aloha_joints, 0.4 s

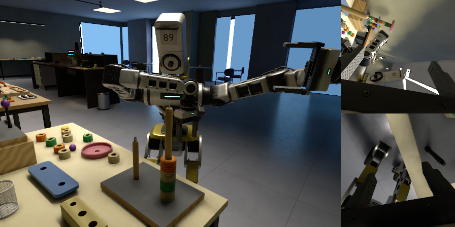R joints 112 0 -93 102 -69 82 54, 294 82 198, 0 0 -100, 73 -69 0, 78. L joints -55 129 52 37 26 109 -160, 480 343 499, -1 -100 2, 14 2 99, 110. Torso joints 275. Base. Camera 1105 90 533, -96 -9 -28, -10 99 2
[-0.959, 2.255, 0.902, 0.653, 0.448, 1.896, -2.795, 1.00, 1.950, 0.001, -1.630, 1.788, -1.211, 1.440, 0.938, 0.71, 0.275, 0.000, 0.000, 0.000]

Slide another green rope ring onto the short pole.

[-0.962, 2.258, 0.902, 0.650, 0.449, 1.895, -2.795, 1.00, 1.949, 0.003, -1.630, 1.789, -1.211, 1.440, 0.936, 0.71, 0.275, 0.000, 0.000, -0.104]
